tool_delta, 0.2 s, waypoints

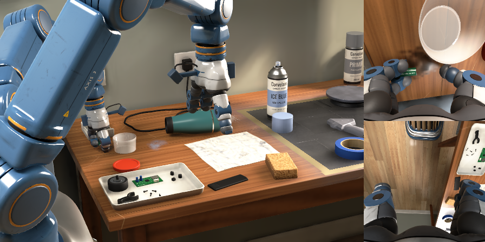R 46 417 1155, 0 100 0, -34 0 94, 115, tips 0 -72 116, 15 70 117, -15 70 117. L -263 695 1682, 12 99 -8, 34 -12 -93, 49, tips 0 37 109, 14 -35 110, -16 -34 109. Camera 712, -1 35 94, 100 3 0

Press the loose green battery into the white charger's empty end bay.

R499501500500500500500 L502500506497503501503t500500500i498497501m508496503
